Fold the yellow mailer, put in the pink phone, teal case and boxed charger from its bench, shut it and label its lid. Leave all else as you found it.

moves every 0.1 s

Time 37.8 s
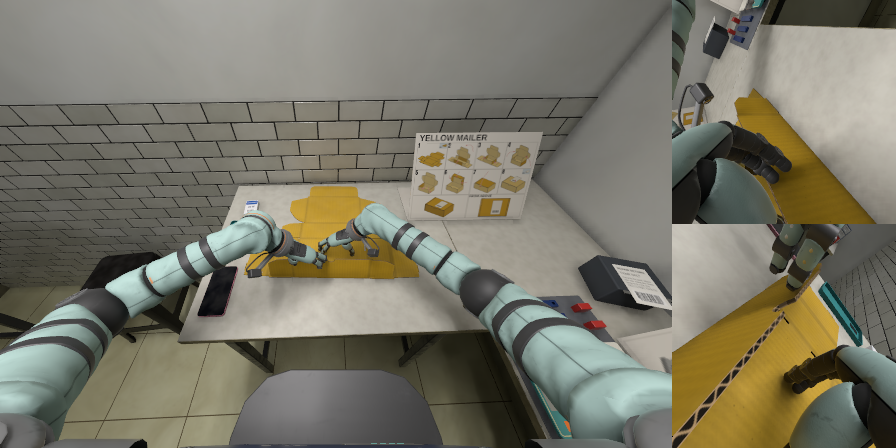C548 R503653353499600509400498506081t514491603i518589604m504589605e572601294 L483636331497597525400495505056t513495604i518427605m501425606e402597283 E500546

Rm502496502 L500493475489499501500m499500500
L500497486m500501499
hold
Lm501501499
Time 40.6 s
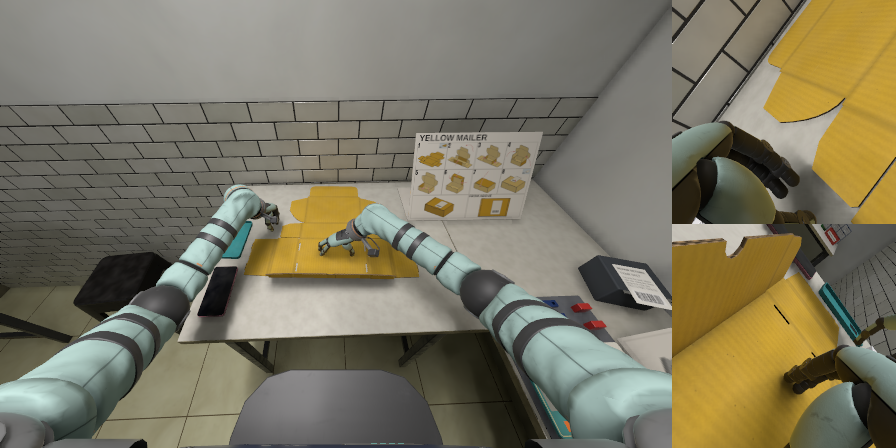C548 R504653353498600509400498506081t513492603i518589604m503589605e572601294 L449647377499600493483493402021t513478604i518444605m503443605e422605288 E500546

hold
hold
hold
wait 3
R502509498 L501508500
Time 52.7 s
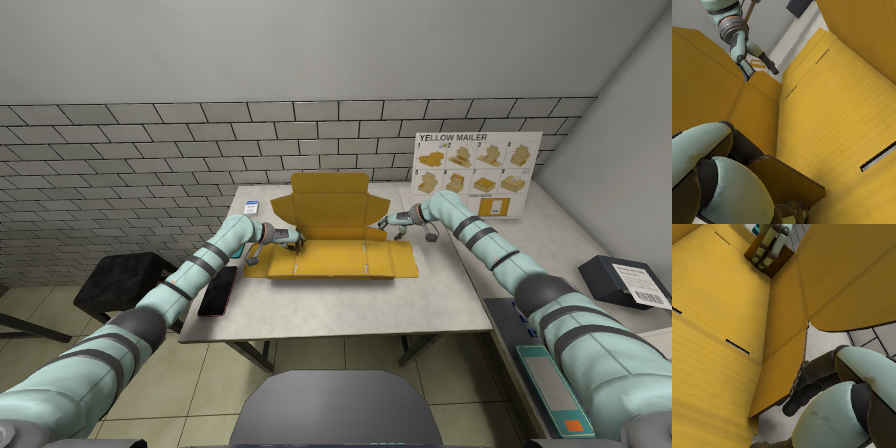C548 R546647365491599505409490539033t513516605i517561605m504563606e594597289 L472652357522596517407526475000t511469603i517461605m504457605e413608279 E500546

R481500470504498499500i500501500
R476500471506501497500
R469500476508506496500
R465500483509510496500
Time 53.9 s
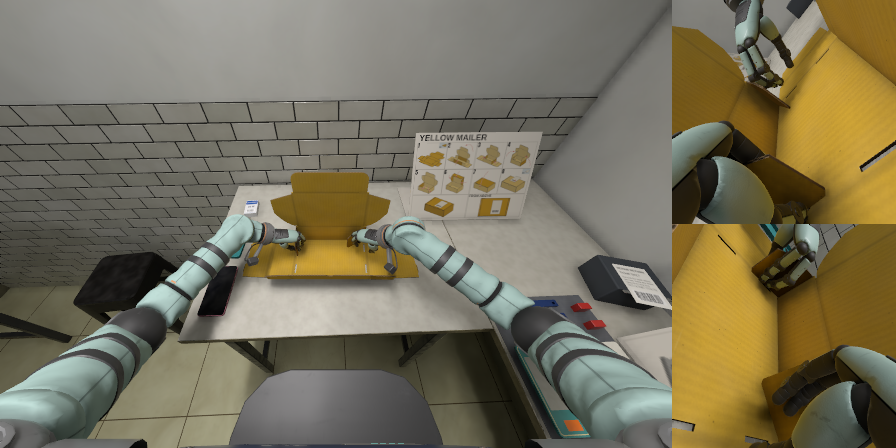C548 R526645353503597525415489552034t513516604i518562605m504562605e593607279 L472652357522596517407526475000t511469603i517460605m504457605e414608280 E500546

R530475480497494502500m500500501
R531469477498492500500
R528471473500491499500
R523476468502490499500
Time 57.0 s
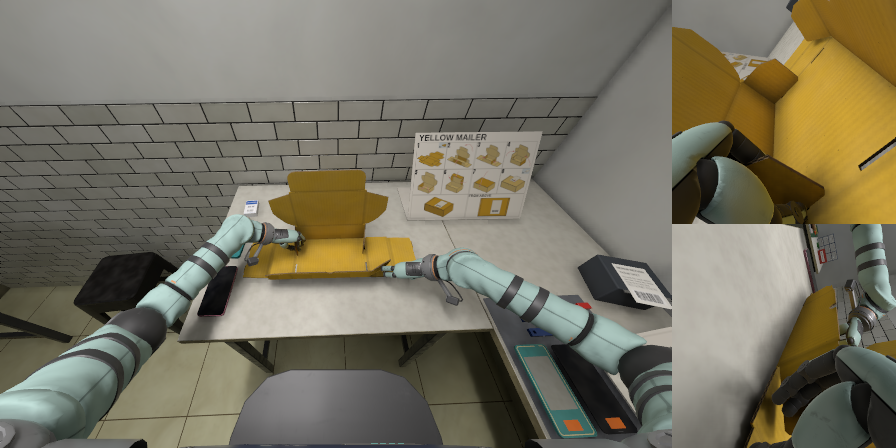C548 R545648334488588546401487499033t513517604i518562605m504562605e618597262 L472652357522596517407526475000t511469603i517460605m504457605e413608280 E500546

R487490508487507503500
R484490506485509503500
R482491505485509502500m499501499
R480492503486508501500
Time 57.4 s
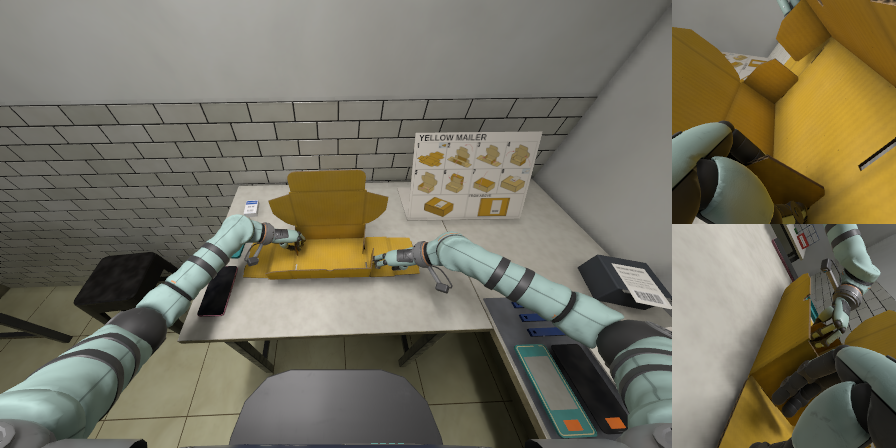C548 R539645336488596527402484514033t513517604i518562605m504561605e615595270 L472652357522596518407526475000t511469603i517460605m504457605e413609280 E500546

R475493499485505500500
R470496495484501499500
R468500491487495499500
R471503488491491499500m500500501
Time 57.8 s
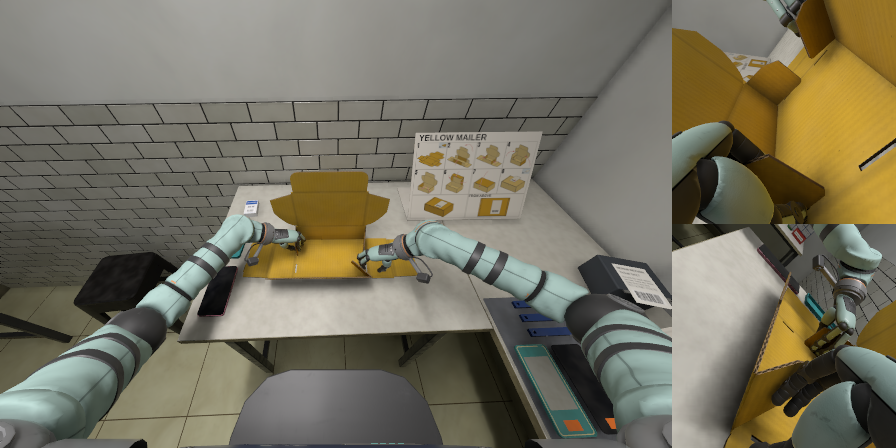C548 R527644333489599506402488518033t513517604i517561605m503562605e607595280 L472652357522596517407526475000t511469603i517460605m504457605e413609280 E500546

R482503492495493499500
hold
Ri501501501
R502499502501502500500
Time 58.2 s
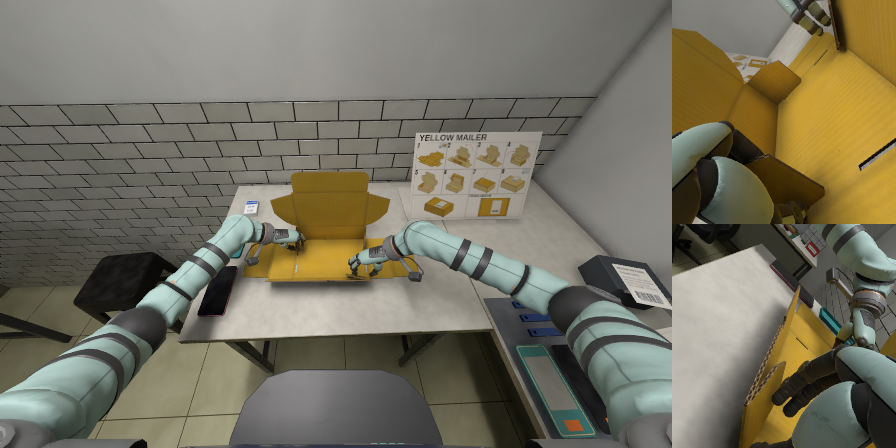C548 R522645331490599501401490513033t513517604i518562605m503562605e604595283 L472652357522596517407526475000t511469603i517460605m504457605e413608280 E500546

R513501512500508500500
R526503523500515500500
R530502523500519500500
R530501518500519500500
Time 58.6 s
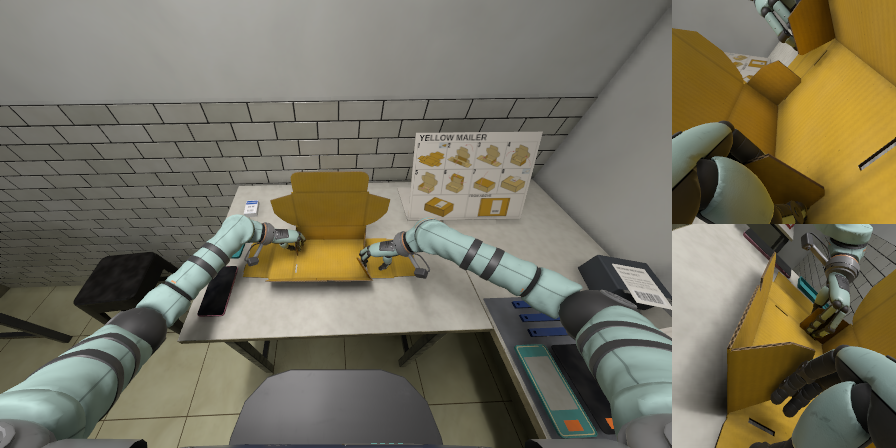C548 R532646338490599503406490532033t513517604i518562606m503562605e608594280 L472652357522596517407526475000t511469603i517460605m504457605e413608280 E500546

R527499511501519500500
R524498505501519500500
R523497503500519500500
R523498502499519499500
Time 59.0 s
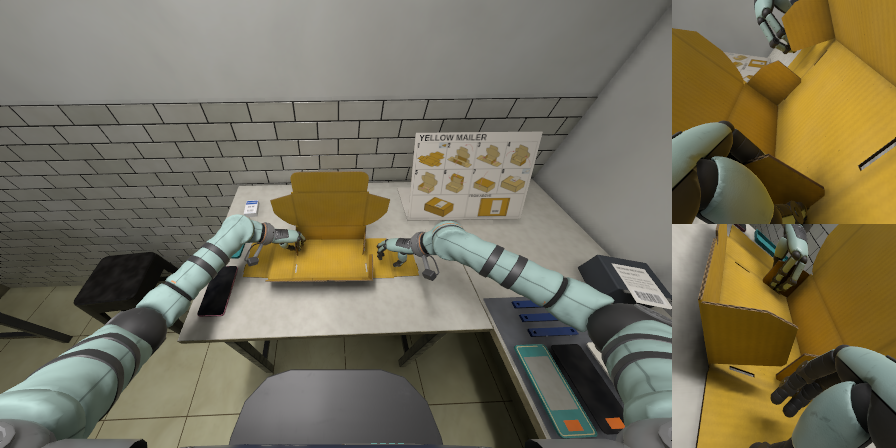C548 R543646342491599506419489558033t513517604i518562606m503562605e614593274 L472652357522596517407526475000t511469603i517460605m504457605e413608280 E500546

R522498502499519499500
R521499503498519498500
R520500504497518498500
R520500504497518498500e501505491
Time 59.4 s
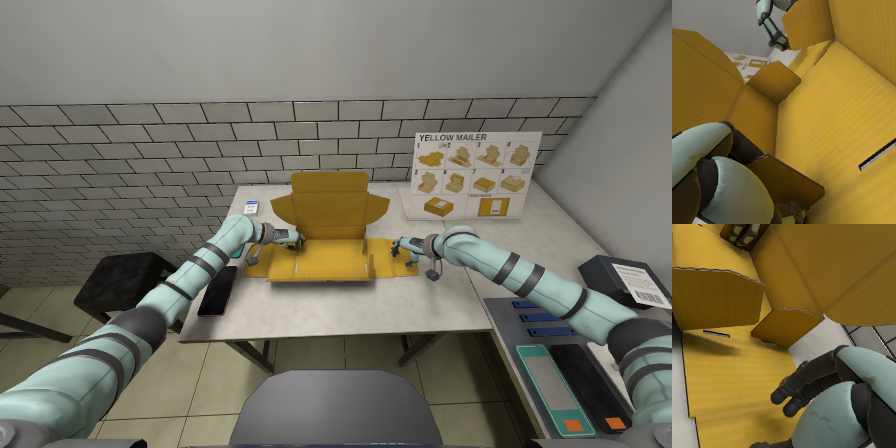C548 R553646343495600505439493579033t513517604i518562606m503562605e617593269 L472652357522596517407526475000t511469603i517460605m504457605e413608280 E500546

R519500505496518498500
R519501505496518497500
R519501505496518497500
R519501505495518497500
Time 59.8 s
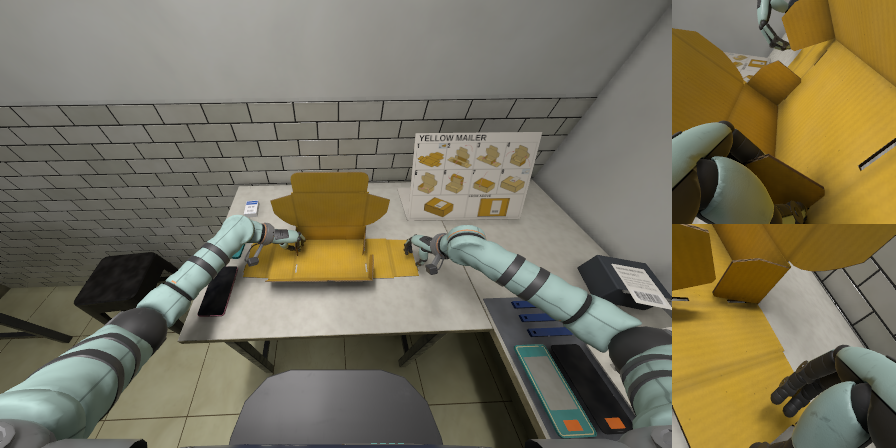C548 R562646345499600500463500593033t513517604i518562606m503562605e617595266 L472652357522596517407526475000t511469603i517460605m504457605e413609280 E500546

R519501505495518497500
R518500505496517498500
R511500503498511499500
hold
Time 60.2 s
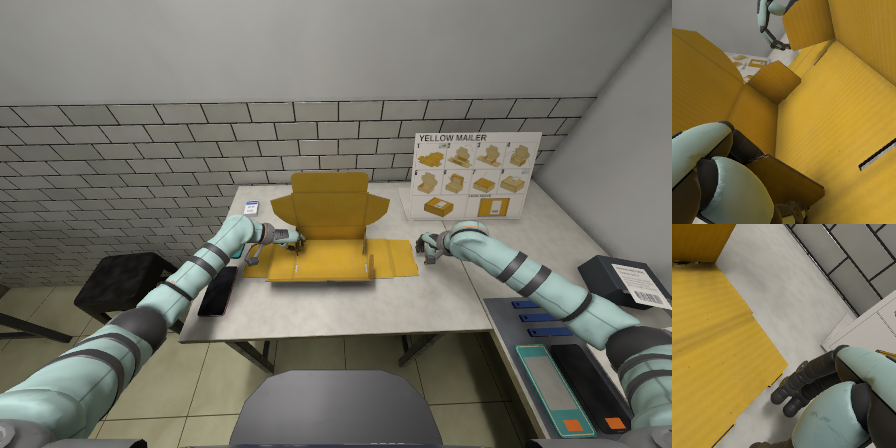C548 R570647346500600494485506599033t513517604i518562606m503562605e617595267 L472652357522596517407526475000t511469603i517460605m504457605e413609280 E500546

hold
hold
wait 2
R498498500
hold
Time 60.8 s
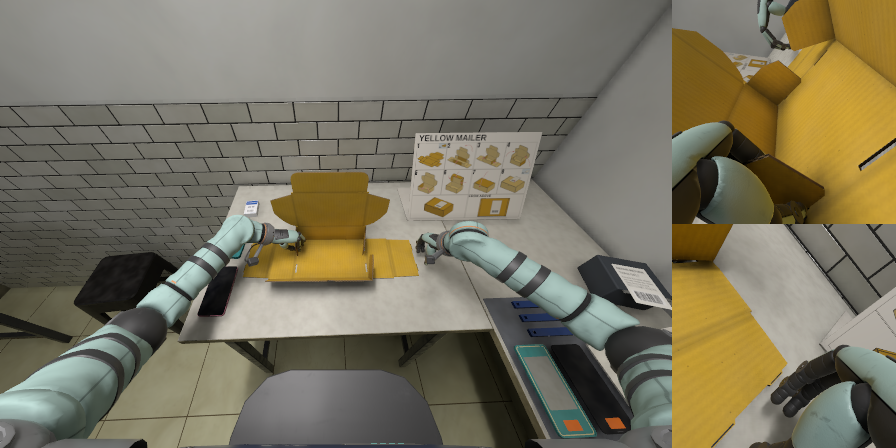C548 R570647346501600494485506599033t513517604i518562606m503562605e617595267 L472652357522596517407526475000t511469603i517460605m504457605e413609280 E500546

R499499500
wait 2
R500507503499499500500
R500515506
R498513505500499499500
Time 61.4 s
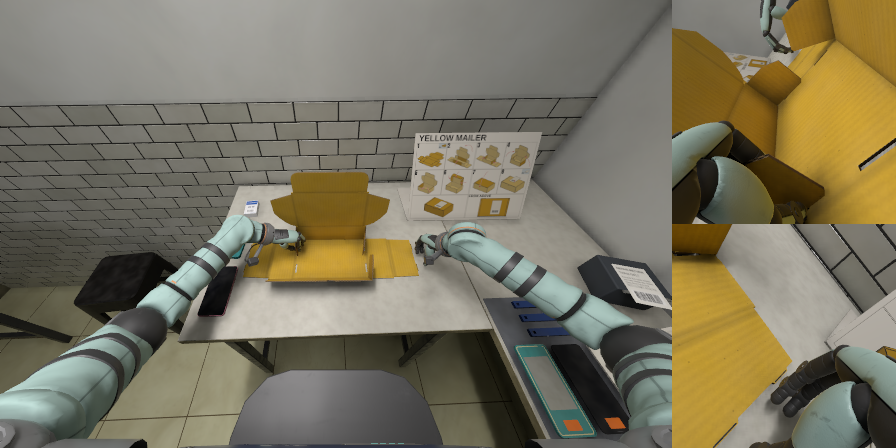C548 R570651347501600493484507599033t513517604i518562606m503562605e615596268 L472652357522596517407526475000t511469603i517460605m504457605e413609280 E500546

R495507502
R493503500
R493500500
R494499500
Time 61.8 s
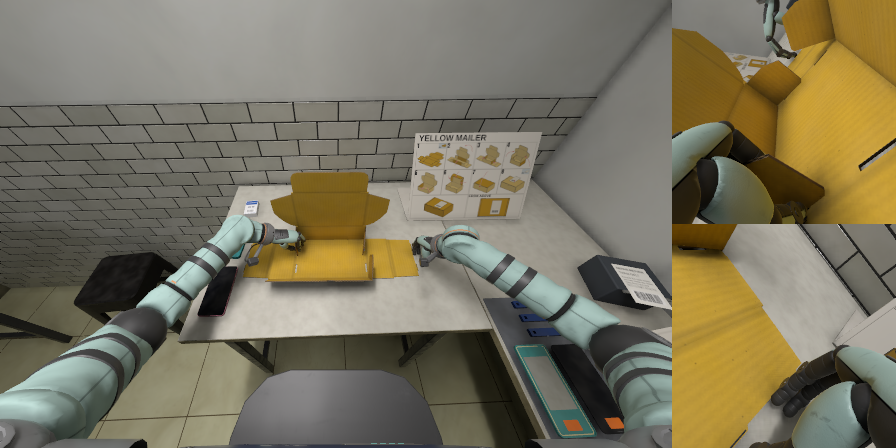C548 R568653348502600494484507599033t513517604i517562606m503562605e614598268 L472652357522596517407526475000t511469603i517460605m504457605e413609280 E500546

Ri500501500
Ri501501499
hold
hold
hold
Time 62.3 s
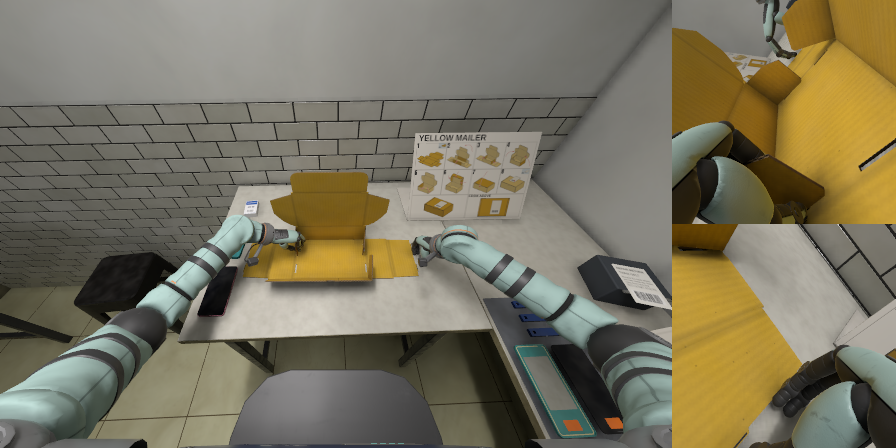C548 R568653348502600494484507599033t513517604i516561604m503562605e613598268 L472652357522596517407526475000t511469603i517460605m504457605e413609280 E500546

R496499500500500502500i502502501m501500500
R496499500500500505500i502503501
R497498499503502510500i503503501
R498498498507504514500
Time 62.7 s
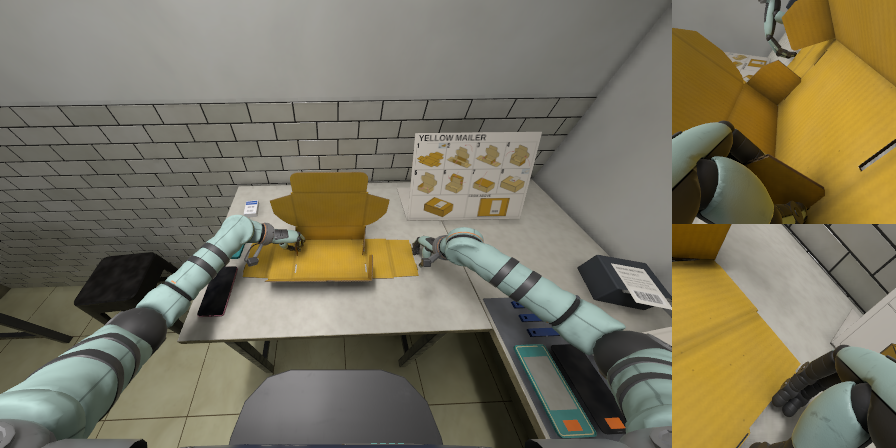C548 R568653348492600497487502599033t513516604i517561605m504562605e614599266 L472652357522596517407526475000t511469603i517460605m504457605e413609280 E500546

R498498497508505518500i503504501
R498499497507506521500i503504501
R497499498506507522500
R496498498506508521500i504503501
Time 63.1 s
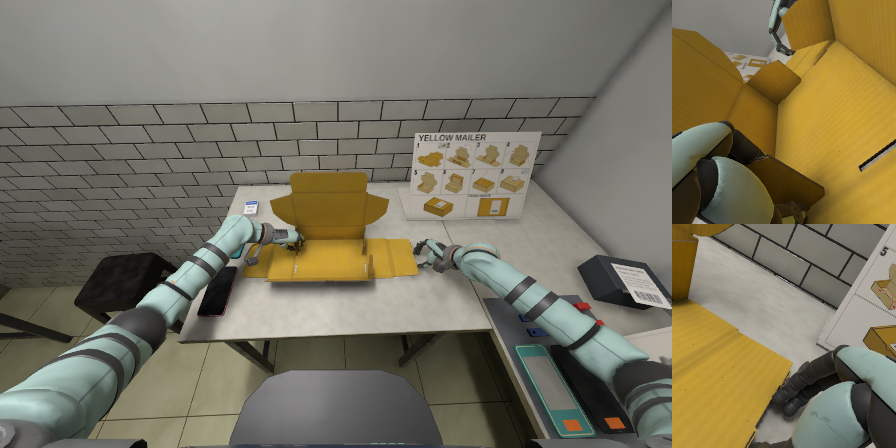C548 R567652347463592510499489599033t513517604i517562605m504562605e616601257 L471652357522596517407526475000t511469603i517460605m504457605e413609280 E500546

R495499498507509518500
R494499498506509515500
R493498499504508515500i503502500
R491497501500506516500
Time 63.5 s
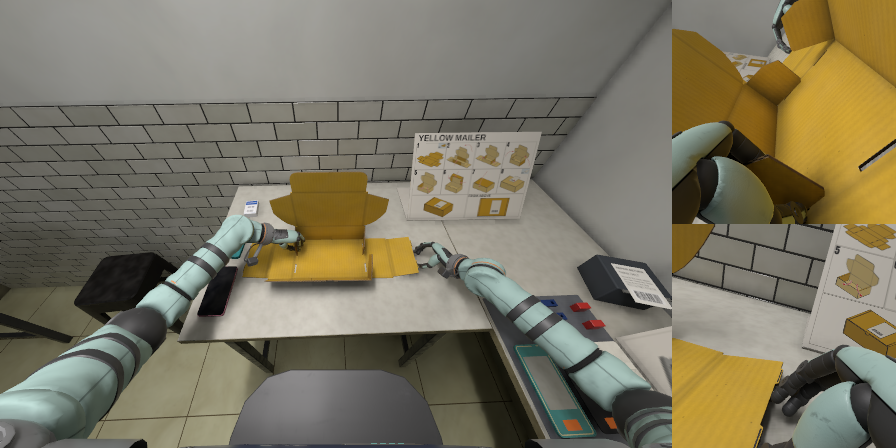C548 R567651347444580522516484597033t511517604i519563606m504562605e614607248 L471652358522596518407526475000t510469603i517460605m504457605e413609280 E500546

R488495503494501519500
R486493505490497521500t503499500
R491495505492498514500i501500500
Rt504499501i500499500
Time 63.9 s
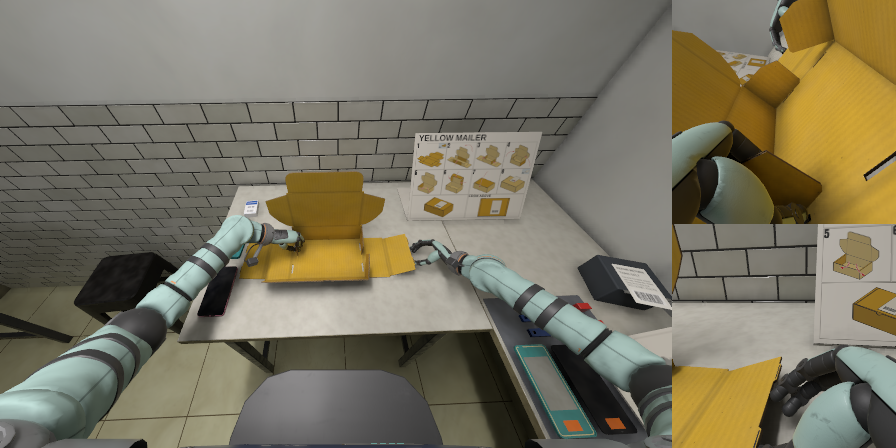C548 R564649348427567514517498598034t510516604i520563605m504562605e619599254 L471653357522596517407526475000t510471603i517460605m504459604e413609280 E500546

R495499500
Rt505500501
R493500500t506497500i500502500m500503500
R483504501500498500500t507490500i500509500m500509500
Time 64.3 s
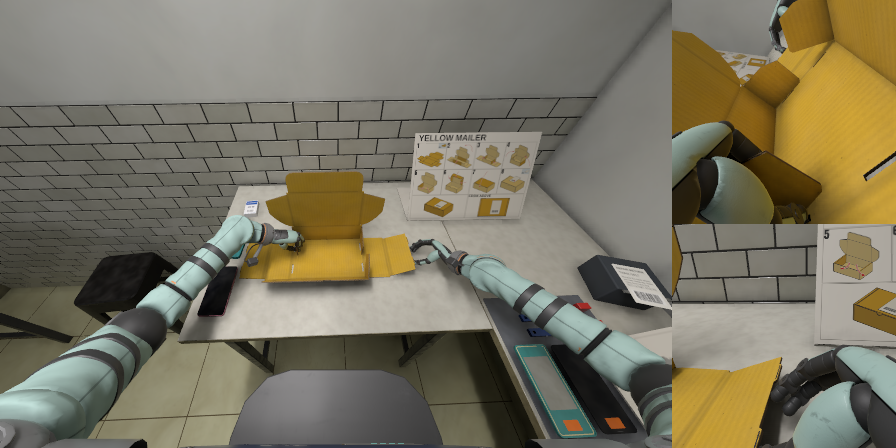C548 R563649348427567514517497598036t510515605i519564605m504564605e619599255 L471653357521596518407525475000t510471603i517461605m504460604e413609280 E500546

R470508501501497500500t507483499i500516500m500514500
R460509496t509475499i500524500m500516500
R456507491497499500500t511471496i500529496m500517500
R463503487497503500500t507476494i500519495m500514500 Lt509484496i500507496
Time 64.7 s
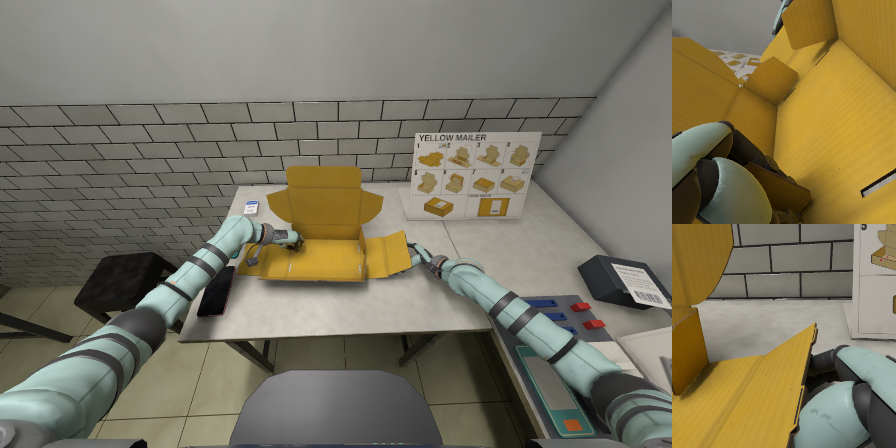C548 R549651345427567514516497599081t518488603i519592603m504584606e612608253 L472653357521596518407525475000t505473603i517463604m504461603e413609280 E500546

R472498481498506500500t502485494i499504499 Lt509485497i500507497
R477496478499509500500i499496502
R478495477500511501500t499497498i500494503
R476493478504515502500t499501500i500496502
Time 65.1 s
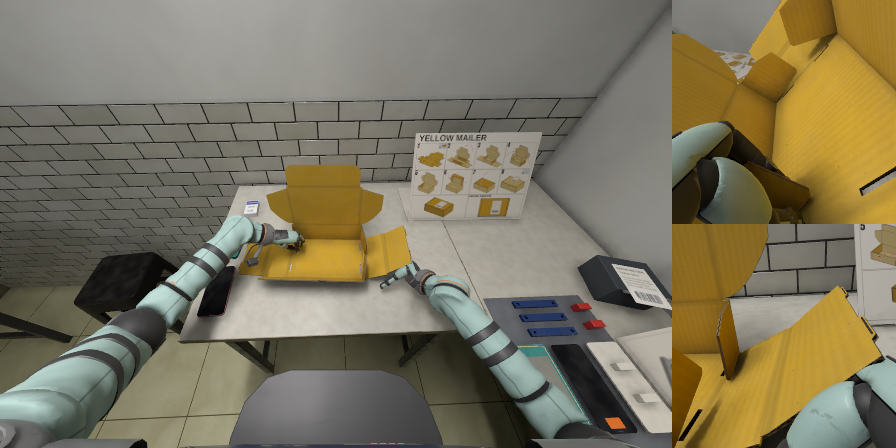C548 R539650336429566524531498595081t519478598i518591604m504589606e597621239 L472653357522596518407526475000t505471603i515462604m504460604e413609280 E500546

R475490481508519503500t496505502
R475488486511521505500t495509504e427517453
R477487493512519507500t495509504e433507465
R483487508508509507500
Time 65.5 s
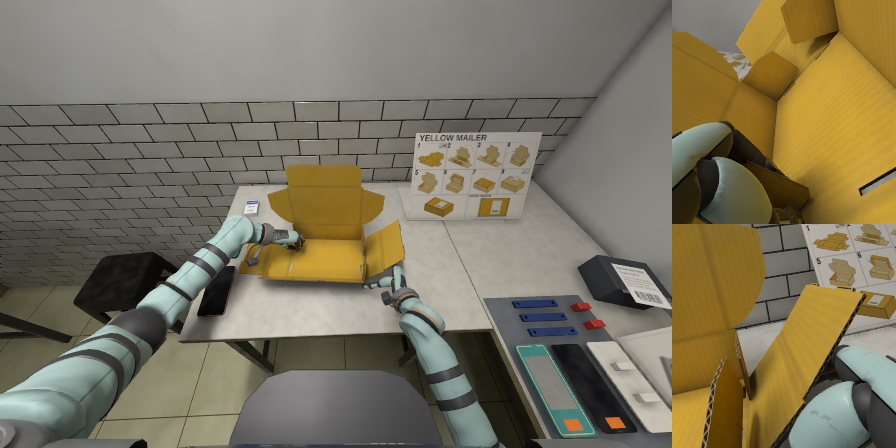C548 R530645333434554552556489582081t513487602i517590604m504590606e568629220 L472653357522596518407526475000t505471603i515462604m504460604e414609280 E500546

R491488523504499505500
R495488530503493500500
R495487529503490494500t501503501e528498541
R493486518505490485500t502503501e527496533
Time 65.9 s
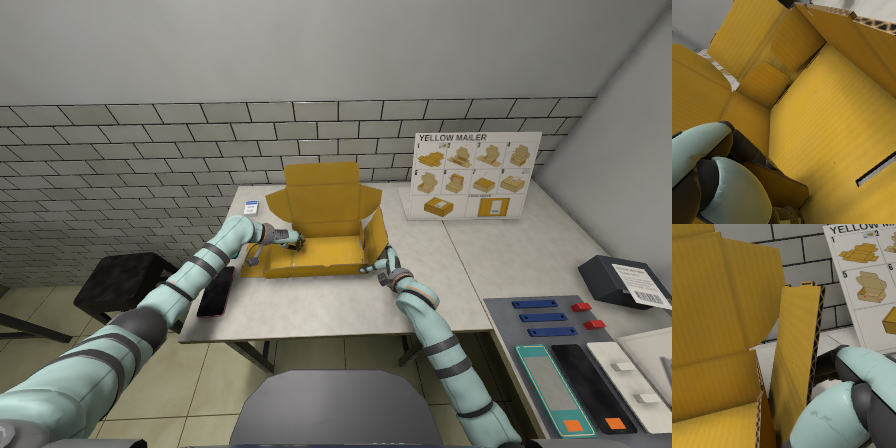C548 R526640344431555548546482587081t511488603i517589604m504590606e572630233 L472653357522596518407526475000t505470603i515460604m504459604e413609279 E500546

R492486506507490477500i502499500
R490485500509490474500t503503501
R489486499511490474500
R489490499509490474500t502503501
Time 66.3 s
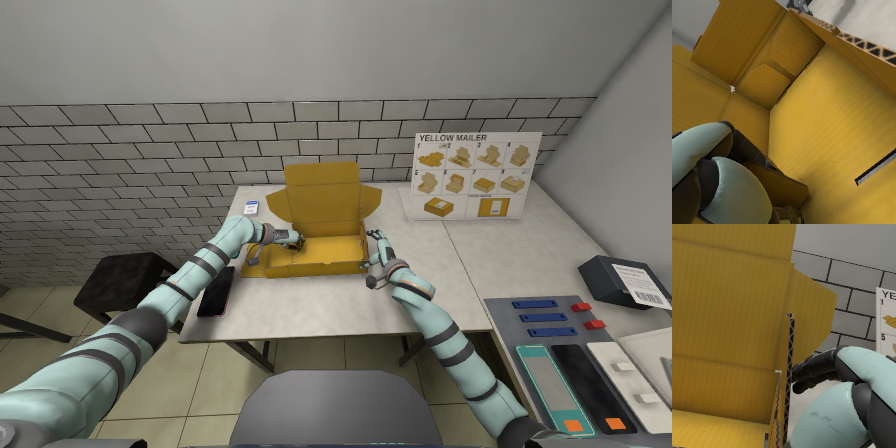C548 R523635344450572548521457588081t513488603i517589604m504590606e579628241 L472653357522596518407526475000t505470603i515460605m504459604e414609280 E500546

R488494500506489473500
R487499500501489472500i503499501
R487505500496491472500t501504502
R490511501490495473500t500504501i504497501
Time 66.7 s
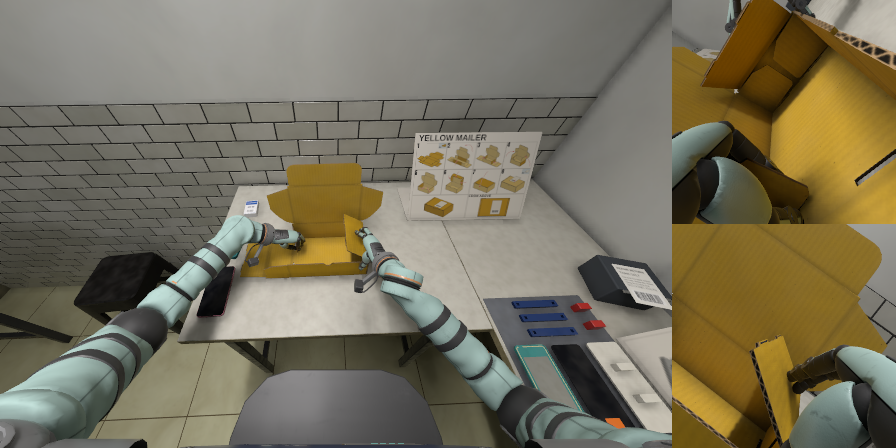C548 R520636344477588542490455589081t514489603i517591603m504590606e582625251 L472653357522596518407526475000t505470603i515460604m504459604e414609280 E500546

R492514501487499475500i504496501
R495511500490500484500i502496501e487498518
Rt499503501
Ri498501500
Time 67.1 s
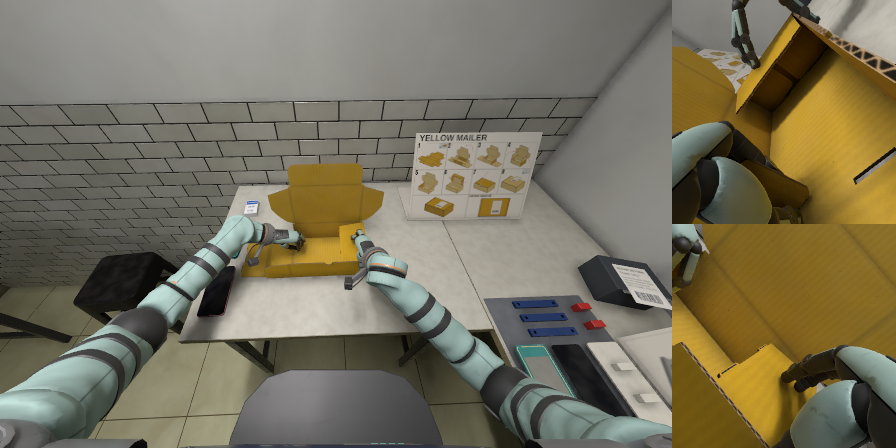C548 R519639344495594533483467593081t514491604i520587604m503592605e578624259 L472653357522596518407526475000t505470603i515460604m504459604e414609280 E500546

Rm500497500
Rt499501500m500496500
Rt499500500 L500499500500500500500
hold
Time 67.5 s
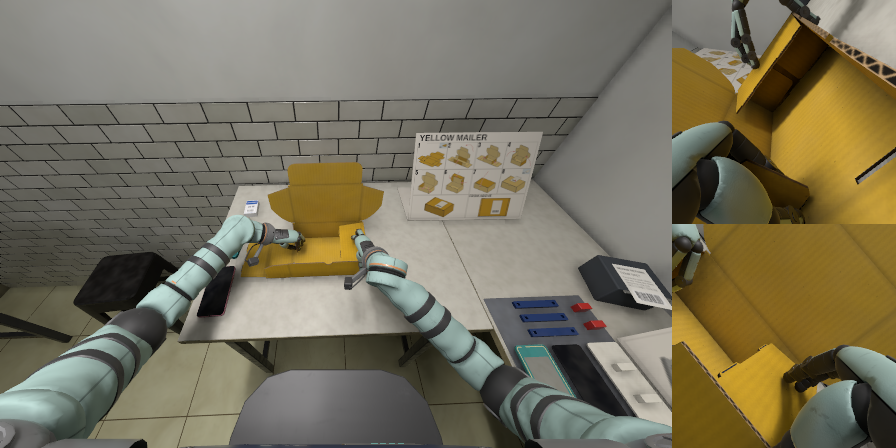C548 R519639344495594532483467593081t513491603i518589604m503591604e578624259 L472652357521596518407525475000t506471604i515461604m504460604e414609279 E500546

Rt499500500m501495501
Rm501495502
L500499499500500500500
Rt500500499
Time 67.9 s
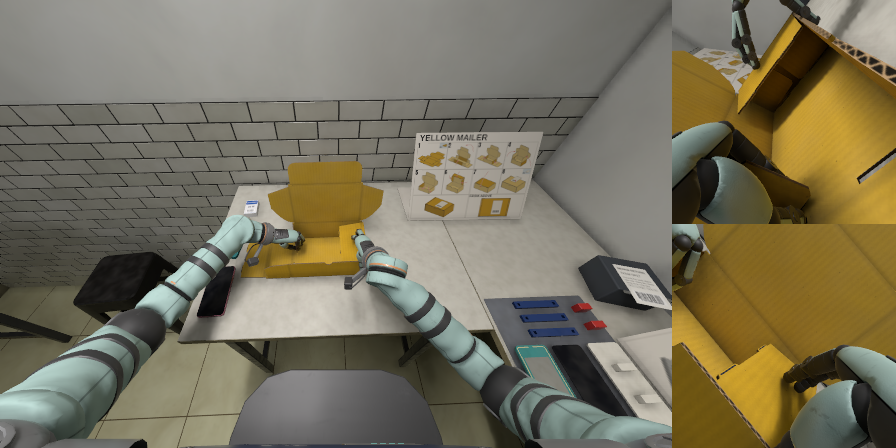C548 R519639344495594532483467593081t512490603i518589604m503591605e578624258 L472652357521596519407525475000t507471604i515461604m504460604e413609279 E500546

Rm501494502
L501499499
Rt500499500
Rt500498500m501493501 Lt503492498i502505498m500501499
Rt500497499 Lt500499500i500501500m500501500
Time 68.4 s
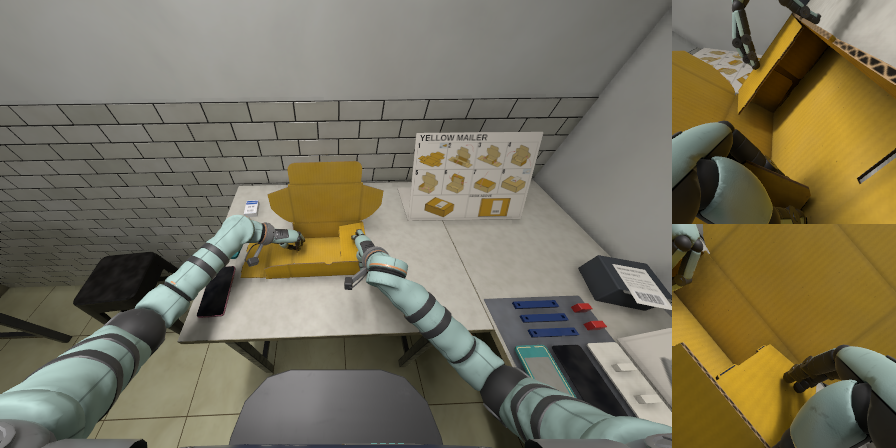C548 R519639344495594533483467593081t513488602i518589604m503591605e578624258 L472652357521596518407525475000t507472604i515461604m504460604e413609279 E500546

Rt500497499m501493501 Lt500501500i500499500m500499500
Rt500501501 Lt500501500i499498500m500498500
Lt501502500i499498500m500497500
Rt500503501m500494501 Lt501503500i499497500m500497500
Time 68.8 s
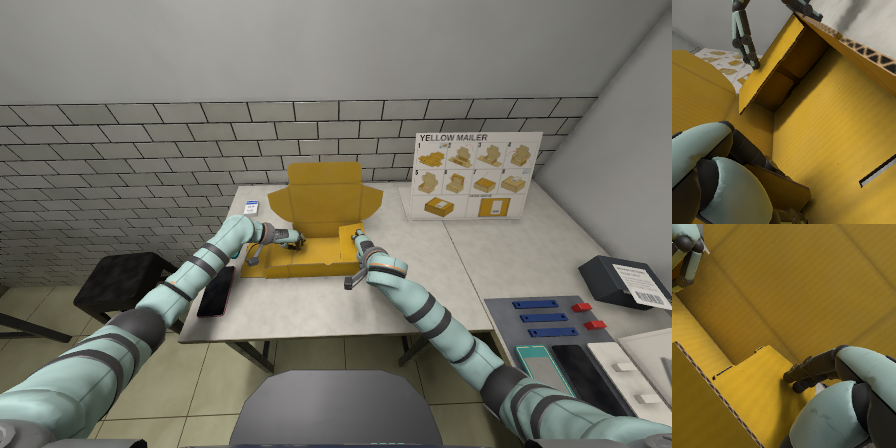C548 R519639344495594533482467593081t513487602i518589604m504590605e578624258 L472652357521596518407525475002t506474604i515460604m504458604e414609279 E500546

Rt500503500 Lt504508500i499484500m500488500
Rt500502500 Lt506515500i499476499m500484501
Rm499494501 Lt507517501i502479500m500486501
Lt507517501i501489500m500492501
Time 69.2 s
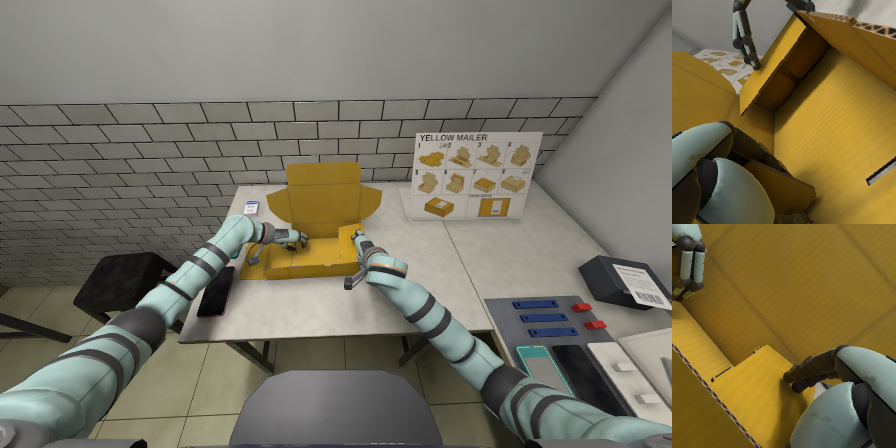C548 R519639344494594533482467593081t513489602i518589604m505590605e578624258 L472652357521596518407526475024t510478603i514441604m503443605e414608279 E500546

Rt500502501 Lt506517501i503498501
Rm498494501 Lt505517501
R501502500m497494501 L499499499499500500500t504517501m500499500
L499496497498501499500t503517501
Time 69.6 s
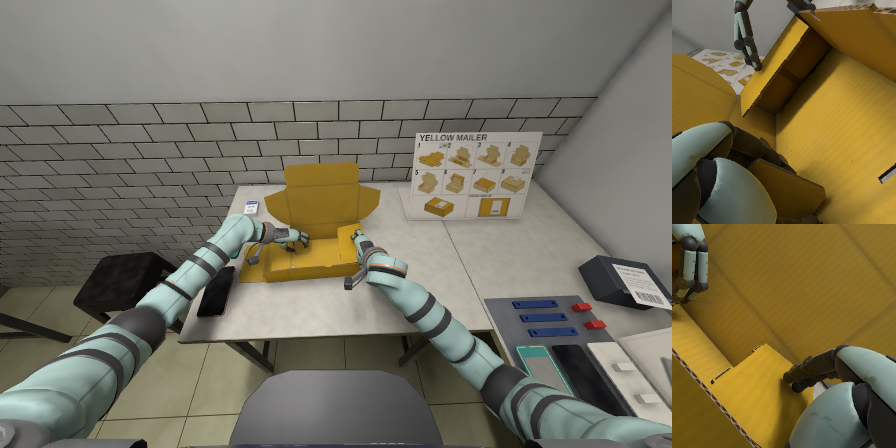C548 R519639344494594533482467593081t512489603i518589604m505590605e578624259 L473651357522596518407526475032t515484604i517439605m504440605e413608280 E500546

L501485496
L504468496t500512500
Rt500502501 L509456496t499504500
Rt501503501m498494501 L513453496500501501500t498498500
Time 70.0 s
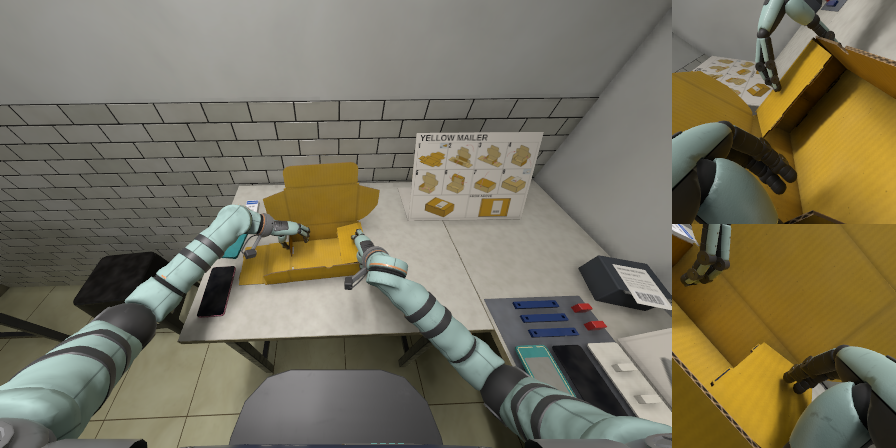C548 R519639344495594533482467593081t512489603i518589604m503590605e579624259 L475639356522596517407526475047t516499604i517439605m504439605e410605281 E500546

L521462499500502503500t498495500
L534477503500504507500t498492500
Rm499494502 L545488507499506510500t498489500
L550493509499507511500t498489500
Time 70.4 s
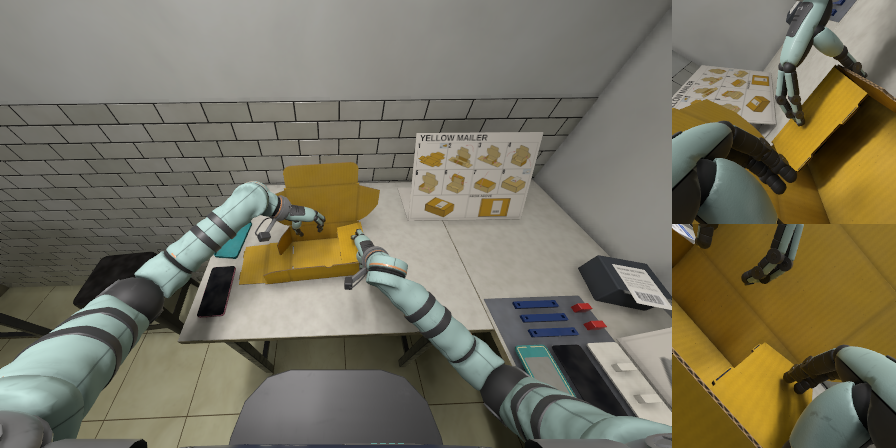C548 R519639344495594533482467593081t513491603i518589604m503590605e579624259 L488628357514598515403517481039t514491604i517439605m504439605e416598291 E500546

Rt501502501 L552495509500507512500t499491500
Rm499493501 L552495509500507512500
L550496509500507511500
Rm499493501 L548497508500506511500
